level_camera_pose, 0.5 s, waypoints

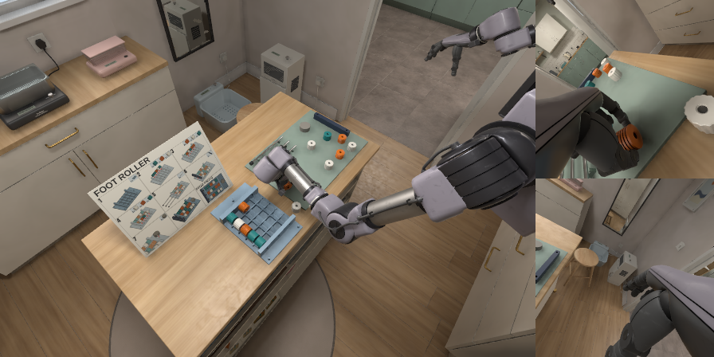R 657 637 986, 0 100 0, -50 0 86, 96, tips 15 -12 123, 26 105 124, 5 106 125, -16 106 122, -40 102 103. L 77 957 658, -6 99 14, -81 3 -59, 18, tips 15 -23 124, 22 -68 125, 5 -45 63, -12 -43 56, -28 -40 51. Base. Camera 1837, 0 81 58, 100 0 0
R664659496500600500450500586096t500500500i500500500m500500500r500500500l500500500 L519739415494599514419503441018t500500500i500500500m500500500r500500500l500500500 B500500500

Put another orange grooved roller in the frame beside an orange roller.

L518735414506599490420498440003t502488498i499511497
